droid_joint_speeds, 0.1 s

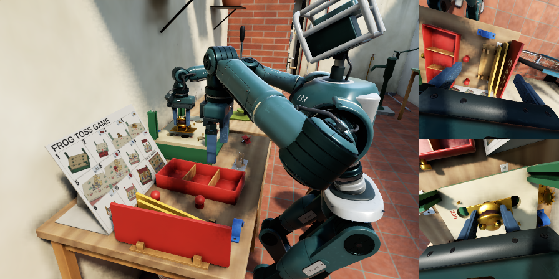R joints 105 15 -110 56 -68 85 -54, 596 -126 161, 0 1 -100, 100 1 0, 46. L joints 143 73 -112 122 -62 107 -130, 319 314 281, 0 1 -100, 0 100 1, 110. Torso joints 336. Base. Camera 179 888 563, 25 -88 -40, -96 -28 1

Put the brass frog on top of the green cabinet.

[-0.07, -0.15, 0.01, -0.31, 0.00, 0.04, -0.12, 0.68, 0.00, 0.00, 0.00, 0.00, 0.00, 0.00, 0.00, 0.00, 0.001, 0.000, 0.000, 0.00]
